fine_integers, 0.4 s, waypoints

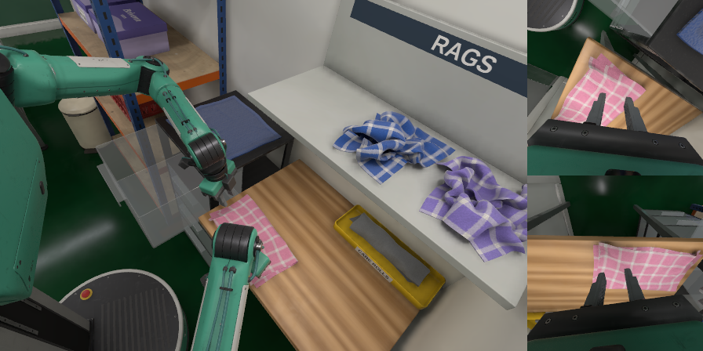R 529 -105 894, 26 17 -95, -53 85 0, 32. L 521 106 897, 23 -3 -97, 72 67 15, 32. Base. Camera 400 -368 1575, 29 59 -76, 94 -34 9
52934,-10481,89399,-7813,27244,1248,3210,52077,10580,89720,11818,26669,934,3242,0,0,0

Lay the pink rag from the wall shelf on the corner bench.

52955,-10493,89399,-7811,27244,1255,3210,53929,11138,89828,17104,24726,1548,3242,10,-1,-4
